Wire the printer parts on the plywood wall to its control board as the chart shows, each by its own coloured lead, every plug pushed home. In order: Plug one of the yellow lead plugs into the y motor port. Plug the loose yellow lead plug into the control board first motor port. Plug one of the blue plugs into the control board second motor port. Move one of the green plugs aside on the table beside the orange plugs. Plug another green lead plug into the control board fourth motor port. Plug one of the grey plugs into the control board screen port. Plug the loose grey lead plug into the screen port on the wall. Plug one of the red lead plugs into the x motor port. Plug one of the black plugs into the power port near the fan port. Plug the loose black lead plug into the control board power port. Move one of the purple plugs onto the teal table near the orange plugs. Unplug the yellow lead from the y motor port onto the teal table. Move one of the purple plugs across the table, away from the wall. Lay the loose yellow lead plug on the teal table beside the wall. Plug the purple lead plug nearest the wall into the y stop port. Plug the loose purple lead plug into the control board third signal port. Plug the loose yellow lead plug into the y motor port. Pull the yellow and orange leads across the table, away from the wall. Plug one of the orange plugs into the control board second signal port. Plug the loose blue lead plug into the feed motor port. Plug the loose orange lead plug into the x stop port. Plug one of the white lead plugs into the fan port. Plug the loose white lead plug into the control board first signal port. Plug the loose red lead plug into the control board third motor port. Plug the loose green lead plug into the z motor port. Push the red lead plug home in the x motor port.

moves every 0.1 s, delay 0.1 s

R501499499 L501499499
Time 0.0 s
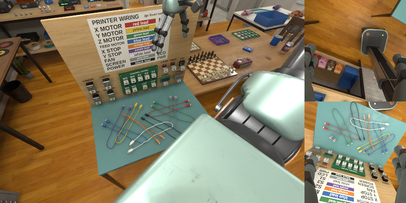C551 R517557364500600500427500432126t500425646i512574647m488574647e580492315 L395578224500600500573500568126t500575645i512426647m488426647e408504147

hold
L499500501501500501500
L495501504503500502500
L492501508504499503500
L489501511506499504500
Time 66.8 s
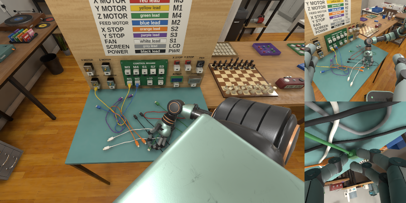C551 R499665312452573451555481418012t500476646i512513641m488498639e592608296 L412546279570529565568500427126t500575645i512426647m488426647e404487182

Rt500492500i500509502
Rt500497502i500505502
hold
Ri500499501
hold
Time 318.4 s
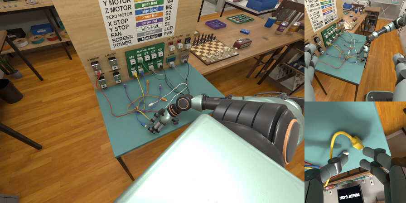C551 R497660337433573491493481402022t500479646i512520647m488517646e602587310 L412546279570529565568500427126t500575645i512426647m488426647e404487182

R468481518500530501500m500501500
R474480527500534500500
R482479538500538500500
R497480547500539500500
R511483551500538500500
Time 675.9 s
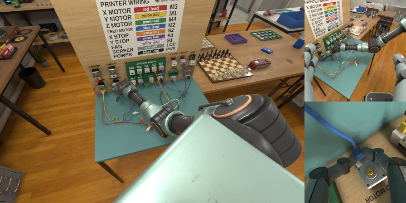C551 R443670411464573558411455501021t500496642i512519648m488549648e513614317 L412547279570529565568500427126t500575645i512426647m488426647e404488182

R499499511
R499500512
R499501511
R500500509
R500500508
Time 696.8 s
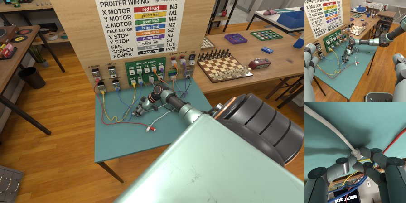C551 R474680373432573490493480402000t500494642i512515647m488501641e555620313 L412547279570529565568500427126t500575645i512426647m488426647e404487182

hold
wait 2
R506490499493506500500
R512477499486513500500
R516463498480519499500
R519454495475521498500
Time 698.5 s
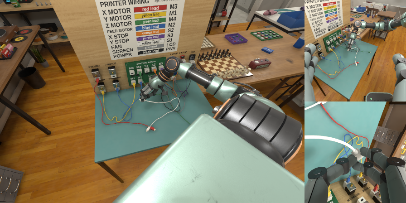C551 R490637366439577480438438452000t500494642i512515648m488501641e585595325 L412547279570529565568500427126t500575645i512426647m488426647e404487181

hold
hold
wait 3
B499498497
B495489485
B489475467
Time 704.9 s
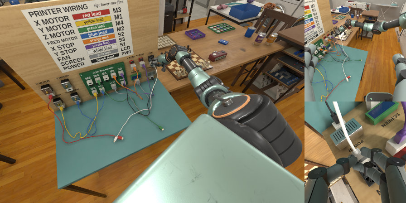C551 R506641445449570549415449484000t500495641i512516648m488501641e556596340 L412547279570529565568500427126t500575645i512426647m488426647e404488183

R496500507
hold
R498500504
R499499502
R499500501
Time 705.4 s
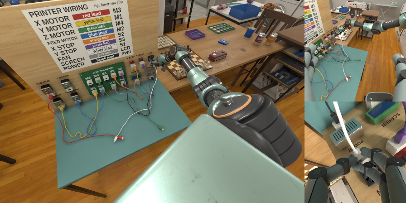C551 R506641445449570549415449484000t500495641i512516648m488501641e556596340 L412547279570529565568500427126t500575645i512426647m488426647e404487183

hold
hold
R498499502t500503497i500492496
Rt500486499i500511500
Rt500489497i500512499
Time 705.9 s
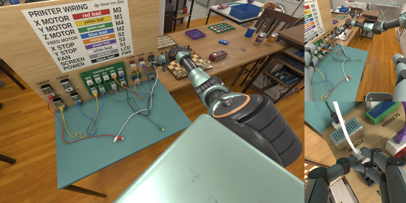C551 R506641444449570549415449484000t500495641i512516648m488501641e557596339 L412547279570529565568500427126t500575645i512426647m488426647e404487182

Rt500488497i500514500
Rt500495501i500504501m500499500
Rt500500503i500496501m500500502
Rt500503503i500493501
Ri500494500m500501502
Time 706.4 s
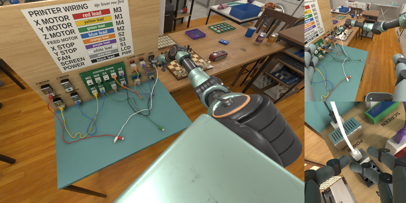C551 R506641444449570549415449485013t500482640i512527648m488497638e557596339 L412547279570529565568500427126t500575645i512426647m488426647e404487181

Rm500502502
Rt500501500m500503502
Rm500504501
Rm500505501
R501498498500499500500t500494504i500498499m500525508
R504491489499492497500m500529509
R507483477498484493500m500531508
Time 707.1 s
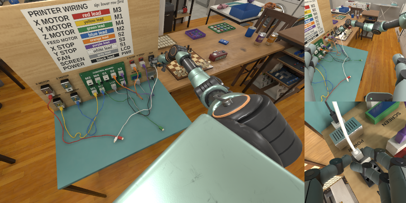C551 R506641444449570549415449484009t500484642i512521648m488500640e557596338 L412547279570529565568500427126t500575645i512426647m488426647e404487181

R508478462496475489500m500518504
R508476451496469487500m500501500
R506479442496464487500m500493499
R502485438496462489500
R497492438497463491500m500495499
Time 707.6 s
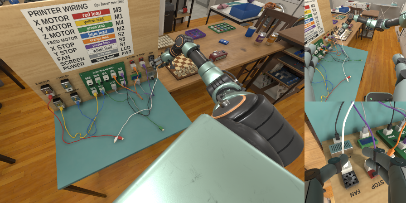C551 R509631423447582521422463449026t500479645i512520647m488525648e569591337 L412547279570529565568500427126t500575645i512426647m488426647e404487181

R493499437498463493500
R491506437498464496500
R489512437497464499500
R488517440498467502500
R487521440499469504500
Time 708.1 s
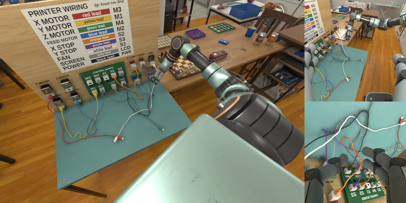C551 R506633391454588486465467412023t500479646i512520647m488520647e576592333 L412547279570529565568500427126t500575645i512426647m488426647e404487181

R488525443499472505500
R487528445499475507500
R487531445500477509500
R488533447501480510500
R489534449501483511500
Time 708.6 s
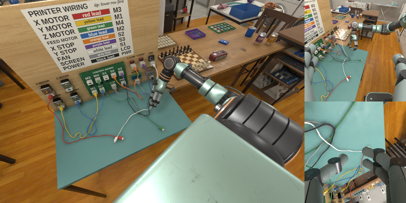C551 R498647361458583463515466407023t500479646i512520647m488520647e577602324 L412547279570529565568500427126t500575645i512426647m488426647e404487181

R489535448501485512500
R490533451502488512500
R492532453503490511500
R494527461503493509500
R496518472502496506500
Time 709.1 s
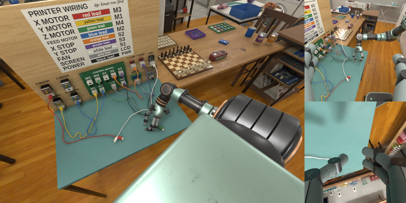C551 R492665335452575455544476413023t500479646i512520647m488520647e578614306 L412547279570529565568500427126t500575645i512426647m488426647e404487181

R498509484501498503500
R500503495500499501500
hold
hold
B500499501
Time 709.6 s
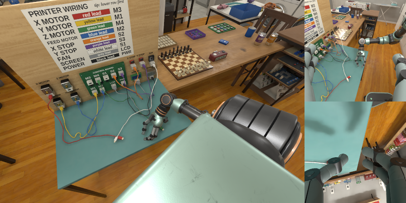C551 R491670328449573454549480415023t500479646i512520647m488520647e578617300 L412547279570529565568500427126t500575645i512426647m488426647e404487182

B504498510
B511494525
B519491543
B524488556
B528486565
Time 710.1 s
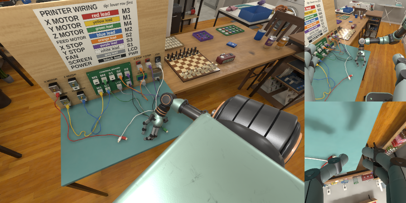C551 R491670329449573454549480415023t500479646i512520647m488520647e577617301 L412546279570529565568500427126t500575645i512426647m488426647e403488183

B528486565
B526488560
B520490549
B514493535
B507497517
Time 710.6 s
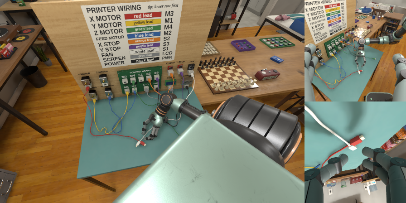C551 R491670327450573453549480415023t500479646i512520647m488520647e578617299 L412547279570529565568500427126t500575645i512426647m488426647e404487180

hold
hold
hold
hold
hold
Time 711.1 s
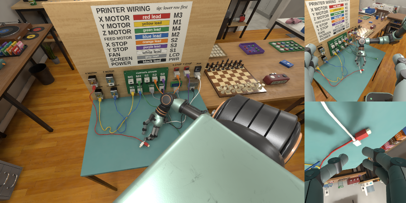C551 R491670328449573454549480415023t500479646i512520647m488520647e578617300 L412546279570529565568500427126t500575645i512426647m488426647e404488182

hold
hold
hold
R497502494
R493507489
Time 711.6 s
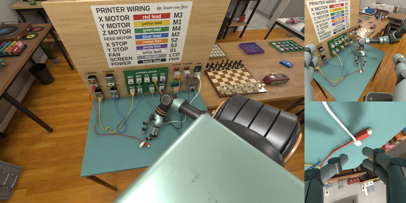C551 R491670328449573454549480415023t500479646i512520647m488520647e578617300 L412547279570529565568500427126t500575645i512426647m488426647e404487182

R490510485501500499500
R489511484503499498500
R490512485506498496500
R492513489508497494500
R497512495507498495500
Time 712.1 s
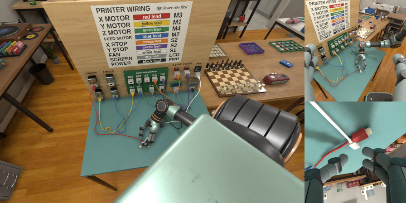C551 R486675321452576456549482415023t500479646i512520647m488520647e571622292 L412547279570529565568500427126t500575645i512426647m488426647e404487182

R500510500504499497500
R504507503
R504502504
R504500503
hold
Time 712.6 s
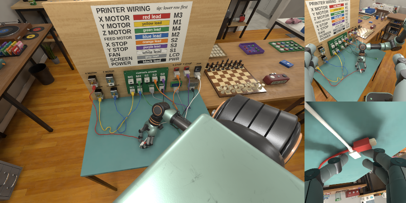C551 R486680321457581460550485415023t500479646i512520647m488520647e568624289 L412547279570529565568500427126t500575645i512426647m488426647e404487182

hold
Ri500500499
Rt500509500i500492500
Rt500522494i500481493
Ri500482494
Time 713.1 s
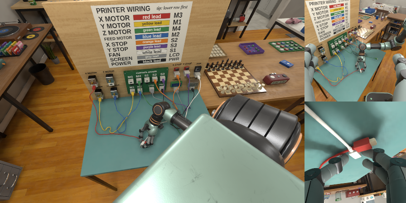C551 R487680322457581460550485415013t500487645i512515646m488520647e568624289 L412547279570529565568500427126t500575645i512426647m488426647e404487182

Rt500514495
Rt500510496
hold
Rt500509496i499487495
Ri499487495
Ri499487495
Ri499487495
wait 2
R499495498
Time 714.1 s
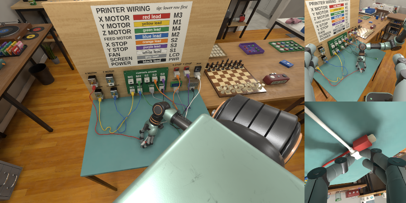C551 R487680322457581460550485415009t500491644i512514646m488520647e568624289 L412547279570529565568500427126t500575645i512426647m488426647e404487182

R498491496
R496490492
R495494489
R495499489
R495504490
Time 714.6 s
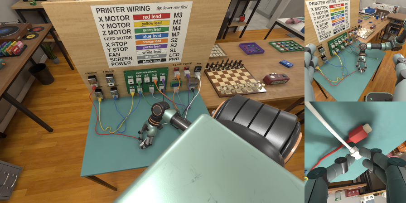C551 R485677319457581461550485415009t500491644i512514646m488520647e568625287 L412547279570529565568500427126t500575645i512426647m488426647e404487182

R497506493
R499506496
R500503499
hold
hold
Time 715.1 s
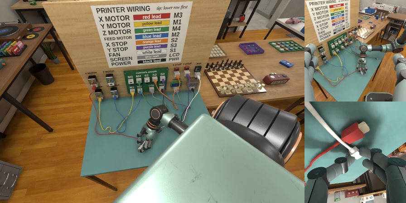C551 R483680316457581460550485415009t500491644i512514646m488520647e565626284 L412547279570529565568500427126t500575645i512426647m488426647e404487182

hold
hold
hold
Rt500496500i500504500
Rt500486499i500512500
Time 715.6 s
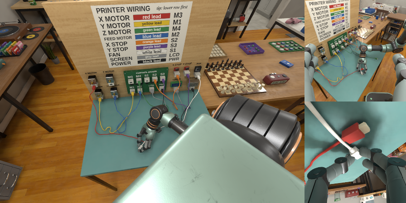C551 R483680316457581460550485415009t500491644i512514646m488520647e565626284 L412547279570529565568500427126t500575645i512426647m488426647e404487182

Rt500488497i500511499
Rt500486498i500510499
Rt500496501i500501500
Rt500500503i500497501
Rt500504503
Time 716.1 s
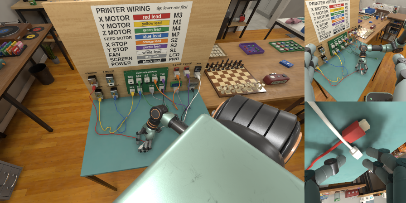C551 R483680316457581460550485415029t500476644i512524646m488520647e565626284 L412547279570529565568500427126t500575645i512426647m488426647e404487182

hold
hold
hold
hold
R504500502
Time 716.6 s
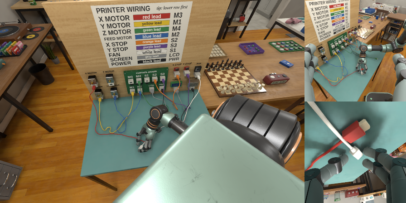C551 R483680316457581460550485415024t500480646i512522646m488520647e565626284 L412547279570529565568500427126t500575645i512426647m488426647e404487182

R507500504501501499500
R506500504
hold
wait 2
Rt500505500i500496500m500495500
hold
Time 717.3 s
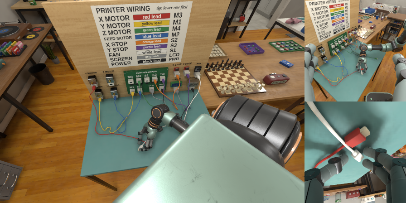C551 R485680318458582462549485414024t500480646i512522646m488520647e567625285 L412547279570529565568500427126t500575645i512426647m488426647e404487182

R501499499t500505500i500496500m500495500
Rt500505500i500496500m500495500
Rt500505500i500496500m500495500
Rt500505500i500496500m500495500
Rt500501500i500496500m500501500
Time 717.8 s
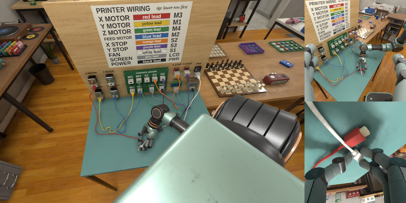C551 R485680318458582462549485414011t500487646i512516646m488513647e567625285 L412547279570529565568500427126t500575645i512426647m488426647e404487182

Rt500501499i500499500m500499499
Rt500512494i500492497m500490496
Rt500523488i500484493m500482492
Ri500483493
Rt500521488i500480491m500486494
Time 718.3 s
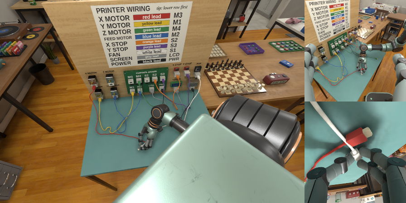C551 R485680318458582461549485414003t500491644i512515646m488508645e567625285 L412547279570529565568500427126t500575645i512426647m488426647e404487182

Rt500523486i500476488
Rt500519489i500476489m500491496
Rt500513493i500481491m500496498
Rt500507497i500485494m500501501
Ri500486494
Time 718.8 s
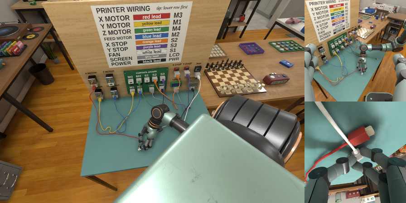C551 R485680318458582461549485414000t500493643i512516647m488500642e567625285 L412547279570529565568500427126t500575645i512426647m488426647e404487182

hold
Rt500510495i500485494m500499499
Rt500513493i500483493m500496498
Rt500516491i500481491m500494496
Rt500510495i500485493m500498499
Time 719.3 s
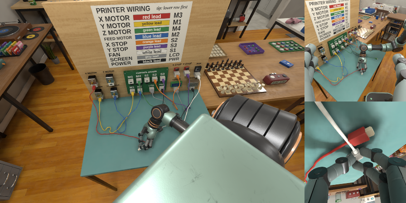C551 R485680318458582462549485414000t500492644i512515646m488501642e567625285 L412547279570529565568500427126t500575645i512426647m488426647e404487182

Rt500508496i500486494m500501500
Rt500508497
hold
Rt500517490i500481491m500496496
Rt500518489i500480491m500496497
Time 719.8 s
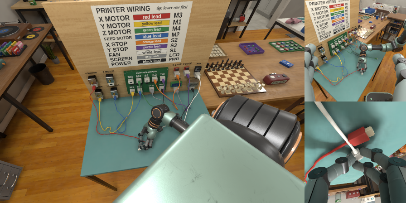C551 R485680318458582462549485414000t500492644i512515646m488502642e567625285 L412547279570529565568500427126t500575645i512426647m488426647e404487182

hold
hold
Rt500516491
hold
hold
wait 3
